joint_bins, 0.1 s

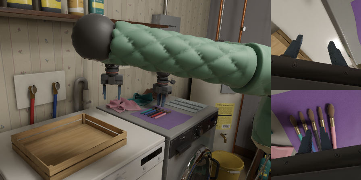R joints 96 33 -107 111 -91 75 -11, 693 -36 54, 0 1 -100, -100 2 0, 20. L joints 106 48 -112 101 98 -78 5, 799 266 136, 0 0 -100, -72 -69 0, 62. Torso joints 653. Base. Camera 36 944 449, 64 -72 -26, -74 -67 4

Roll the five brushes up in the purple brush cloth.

128 130 128 126 129 128 124 53 127 125 128 129 128 129 118 130 127 128 128 128
